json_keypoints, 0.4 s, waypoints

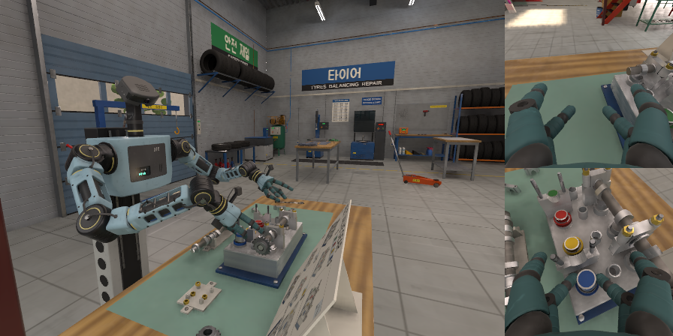R 595 -70 122, 25 64 -73, 93 -37 0, 112, tips 19 -66 131, 19 66 131, -19 17 131, -19 -24 133. L 607 297 144, 87 -15 -47, -17 -99 0, 112, tips 19 66 131, 19 -66 131, -19 -28 131, -19 29 131. Base. Camera 961 -772 463, -42 89 -17, 91 42 -1
{"right": {"points": [565.5, -146.4, 209.1, 534.1, -45.5, 122.0, 656.7, -93.7, 121.7], "thumb": [18.6, -66.4, 131.4], "index": [18.6, 65.7, 130.7], "middle": [-18.6, 16.8, 131.1], "ring": [-18.6, -23.9, 133.3]}, "left": {"points": [502.3, 315.2, 200.8, 595.5, 232.1, 144.6, 617.8, 361.9, 144.1], "thumb": [18.6, 66.2, 131.0], "index": [18.6, -66.2, 131.0], "middle": [-18.6, -28.2, 131.3], "ring": [-18.6, 28.9, 131.0]}, "base": [0.0, 0.0, 0.000]}

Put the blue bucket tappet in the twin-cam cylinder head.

{"right": {"points": [558.7, -162.8, 189.9, 532.0, -51.8, 114.5, 654.3, -100.0, 114.9], "middle": [-18.6, 6.3, 127.5], "ring": [-18.6, -10.6, 130.1]}, "left": {"points": [502.1, 314.9, 200.9, 595.3, 231.9, 144.6, 617.6, 361.7, 144.3], "index": [18.6, -66.1, 130.5], "middle": [-18.6, -28.9, 130.8], "ring": [-18.6, 29.1, 131.1]}, "base": [0.1, 0.2, 0.000]}
